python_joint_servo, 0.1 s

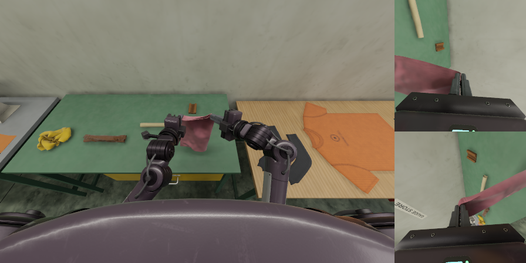R joints -8 -6 10 127 -66 -40 -42, 486 -77 1207, 71 60 -36, -50 7 -86, 2. L joints -12 15 -37 132 33 -42 -99, 487 66 1205, 92 -19 -34, 33 -8 94, 3. Torso joints 944. Base. Head 0 56. Camera 118 -7 1643, 56 0 -83, 0 -100 0
right.servo_j([-0.141, -0.097, 0.180, 2.225, -1.149, -0.698, -0.733])
right.gripper.move(0.002)
left.servo_j([-0.216, 0.269, -0.638, 2.307, 0.572, -0.740, -1.728])
left.gripper.move(0.003)
torso.move(0.944)
base.move(0.000, 0.000, 0.000)
head.move(-0.002, 0.979)

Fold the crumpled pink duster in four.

right.servo_j([-0.142, -0.101, 0.173, 2.223, -1.137, -0.710, -0.742])
left.servo_j([-0.219, 0.278, -0.625, 2.309, 0.552, -0.738, -1.706])
left.gripper.move(0.001)
base.move(-0.001, -0.001, 0.000)
